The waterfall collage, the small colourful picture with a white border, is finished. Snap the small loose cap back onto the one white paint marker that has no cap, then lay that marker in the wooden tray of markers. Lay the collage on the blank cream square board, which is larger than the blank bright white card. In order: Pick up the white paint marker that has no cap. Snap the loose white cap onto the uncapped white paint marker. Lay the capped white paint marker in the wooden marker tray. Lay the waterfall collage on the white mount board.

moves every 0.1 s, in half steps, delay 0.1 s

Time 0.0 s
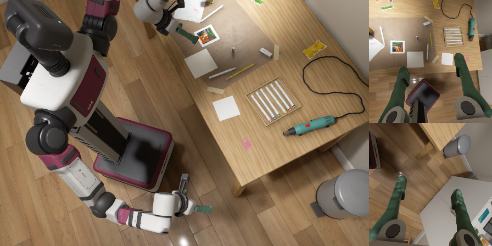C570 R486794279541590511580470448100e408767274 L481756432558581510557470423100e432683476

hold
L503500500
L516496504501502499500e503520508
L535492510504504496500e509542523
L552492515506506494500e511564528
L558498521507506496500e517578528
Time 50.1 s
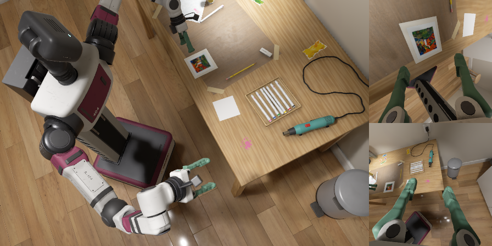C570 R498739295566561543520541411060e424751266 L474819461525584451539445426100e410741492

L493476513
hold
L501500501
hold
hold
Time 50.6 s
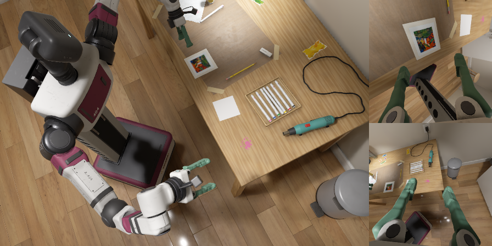C570 R498739295566561543519541411060e424751266 L473816463525583451538445426100e411734492

hold
hold
hold
hold
hold
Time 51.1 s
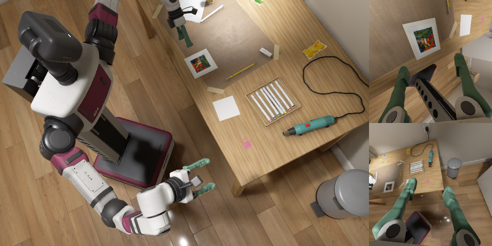C570 R498739295566561543519541411060e424751266 L473816463525583451538445426100e411735492

hold
hold
hold
hold
hold
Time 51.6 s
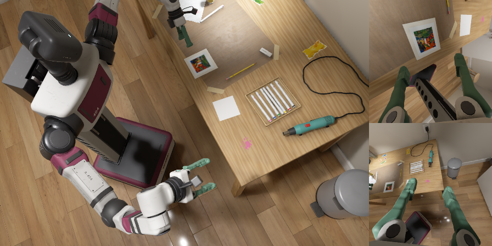C570 R498739295566561543519541411060e424751266 L473816463525583451538445426100e411735492

done
